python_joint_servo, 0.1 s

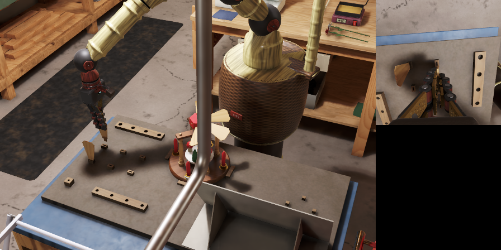R joints 24 44 15 67 2 56 51, 690 -280 141, -3 5 -100, -97 -24 2, 2. Torso joints 290. Base. Camera 1538 907 1245, -59 -52 -62, -65 76 -3
arm.servo_j([0.416, 0.774, 0.266, 1.178, 0.039, 0.971, 0.887])
arm.gripper.move(0.002)
torso.move(0.290)
base.move(0.000, 0.000, 0.000)

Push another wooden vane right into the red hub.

arm.servo_j([0.433, 0.834, 0.213, 1.102, 0.114, 1.178, 0.927])
arm.gripper.move(0.000)
